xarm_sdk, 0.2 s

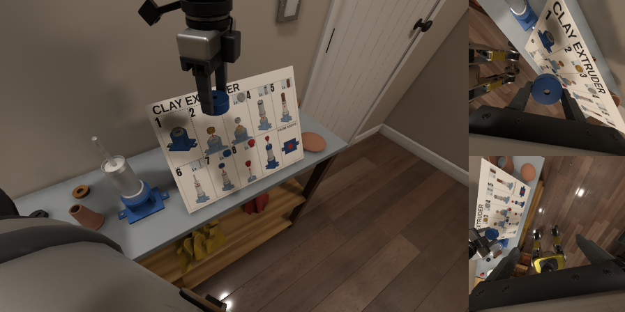R 395 -82 538, 0 0 -100, 0 -100 0, 110. L 392 201 303, 0 0 -100, 100 8 0, 56. Base. Head 24 49. Camera 111 32 503, 60 27 -75, 41 -91 0
right.set_servo_cartesian([395.0, -82.4, 537.8, -180.0, 0.0, 0.0])
right.set_gripper_position(850)
left.set_servo_cartesian([391.8, 200.7, 303.3, 179.8, -0.2, 94.7])
left.set_gripper_position(435)
base.move(0.0, 0.0, 0.0)
head.move(24.4, 48.6)

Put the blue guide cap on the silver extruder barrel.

right.set_servo_cartesian([395.0, -82.5, 537.9, -180.0, 0.0, 0.0])
left.set_servo_cartesian([392.0, 201.0, 303.7, 179.8, -0.2, 94.8])
left.set_gripper_position(358)
base.move(0.0, 0.0, 0.9)
